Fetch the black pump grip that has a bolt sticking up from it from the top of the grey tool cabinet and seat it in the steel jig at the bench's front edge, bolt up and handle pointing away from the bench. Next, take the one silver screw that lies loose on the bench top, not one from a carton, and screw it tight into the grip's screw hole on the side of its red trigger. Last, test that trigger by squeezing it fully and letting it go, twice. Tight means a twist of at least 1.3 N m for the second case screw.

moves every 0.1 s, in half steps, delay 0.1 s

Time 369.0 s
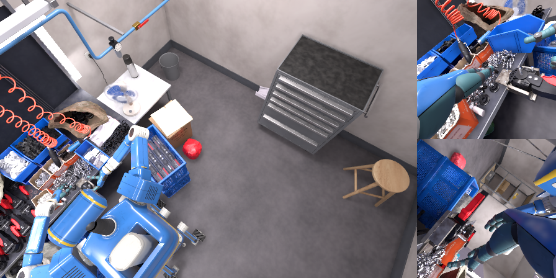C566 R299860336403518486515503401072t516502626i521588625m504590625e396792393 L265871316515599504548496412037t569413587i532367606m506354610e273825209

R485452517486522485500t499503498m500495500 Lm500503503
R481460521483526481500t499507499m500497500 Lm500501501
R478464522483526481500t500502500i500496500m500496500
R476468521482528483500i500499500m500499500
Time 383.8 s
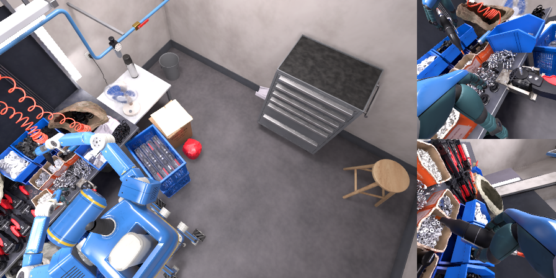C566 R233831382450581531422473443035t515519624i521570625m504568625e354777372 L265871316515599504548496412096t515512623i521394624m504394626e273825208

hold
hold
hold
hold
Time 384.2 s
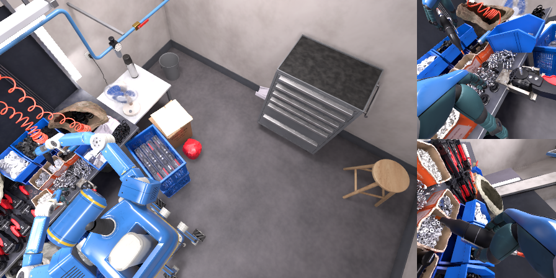C566 R233831382450581531422473443035t515519624i521570625m504568625e354777372 L265871316515599504548496412096t515512623i521394624m504394626e273825208

hold
hold
hold
hold
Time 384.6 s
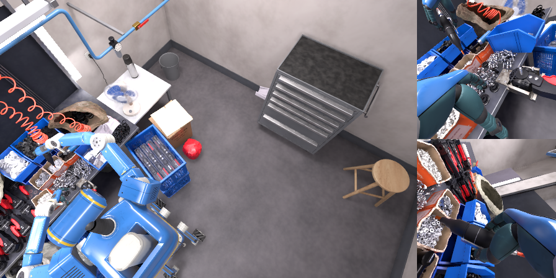C566 R233831382450581531422473443035t515519624i521570625m504568625e354777372 L265871316515599504548496412096t515512623i521394624m504394626e273825208

hold
hold
hold
hold
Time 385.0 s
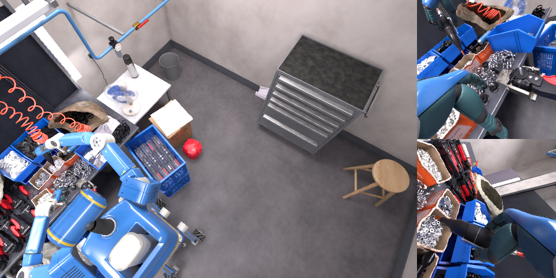C566 R233831382450581531422473443035t515519624i521570625m504568625e354777372 L265871316515599504548496412096t515512623i521394624m504394626e273825208

hold
hold
hold
hold
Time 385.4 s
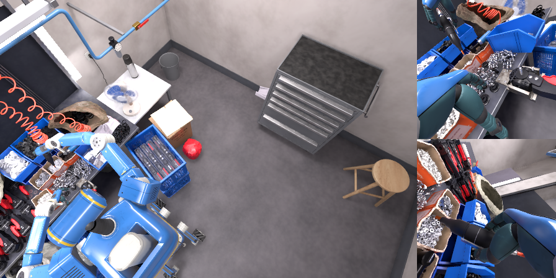C566 R233831382450581531422473443035t515519624i521570625m504568625e354777372 L265871316515599504548496412096t515512623i521394624m504394626e273825208

hold
hold
hold
hold
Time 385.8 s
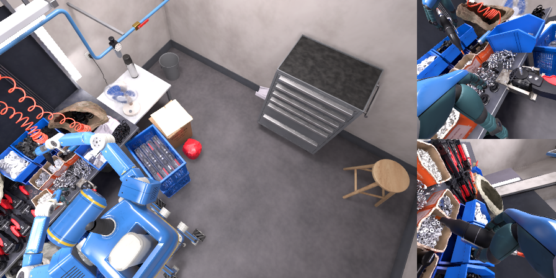C566 R233831382450581531422473443035t515519624i521570625m504568625e354777372 L265871316515599504548496412096t515512623i521394624m504394626e273825208

hold
hold
hold
hold
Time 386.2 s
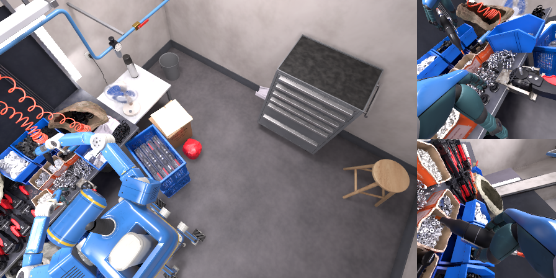C566 R233831382450581531422473443035t515519624i521570625m504568625e354777372 L265871316515599504548496412096t515512623i521394624m504394626e273825208

hold
Rt503522496i499484496
hold
R509490496500498500500 L503494499502500501500
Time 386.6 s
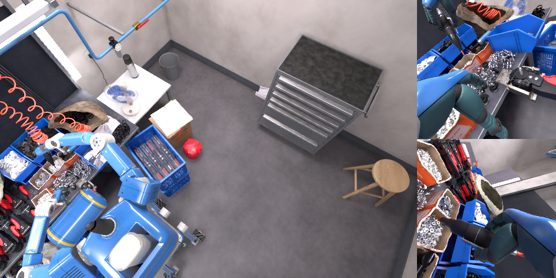C566 R233831382450581531422473443036t515518624i521570625m504568625e354777372 L265871316515599504548496412096t515512623i521394624m504394626e273825208

R525490485502488504500 L508488498507508509500
R544488473506476510500 L513482494512516519500
R556484464505468515500 L517478494515522525500
R559480463505466515500 L517476494515522525500
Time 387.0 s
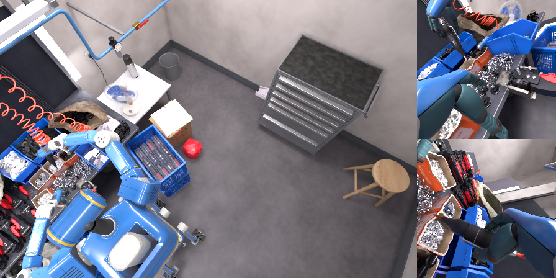C566 R239830377441577526433471432036t516518625i521570626m504568625e363780380 L266869315504599510539508408096t515512623i521394624m504394626e273825204

R558482465507466516500 L515478495516522524500
R555484465507466516500 L513480494516522524500
R554486464507464516500 L513480494516522524500
R555484463507464516500 L514480492516522524500
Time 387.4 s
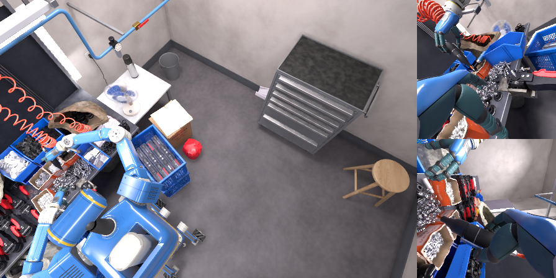C566 R248828371429569515452469418036t516518625i521569626m504568625e372787385 L268865315491597521523522405096t515512623i521394624m504394626e275824199

R555486463505466515500 L514480492516522524500
R552486463506466513500t501524494 L513480494516522524500
R551488465506466513500 L513482494516522524500
R550488467507464516500 L513484494516522524500
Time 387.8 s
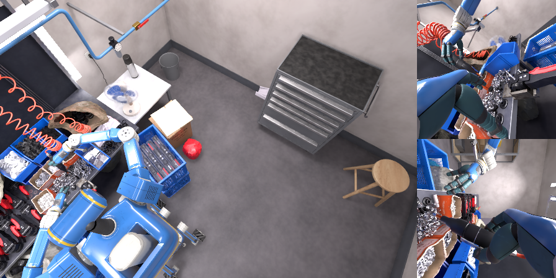C566 R258826363421561500477470407035t516518624i521569626m504568625e381795389 L269862314480592534503536407096t515512623i521394624m504394626e277823193

R549490468507464516500 L513484494516522524500
R547488467505466515500 L515484495516522524500
R547490467506466513500 L515486495516522524500
R546492469508466514500 L514486496516522524500
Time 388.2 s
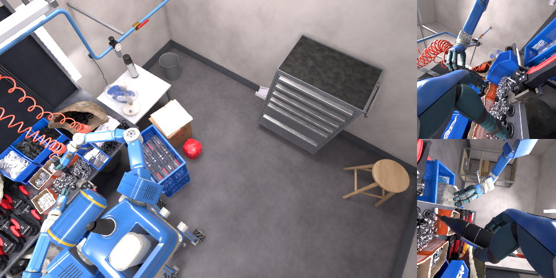C566 R268825356416552482504474404035t516519624i521570626m504568625e386801390 L272859314471582549481545413096t515512623i521394624m504394626e278821187

R546494469508466514500 L512486495515522525500
R547496467506466513500t500522495m501493497 L512486495515522525500
R546494469505466515500 L514488496516522524500
R546494469507466516500 L514488496516524524500
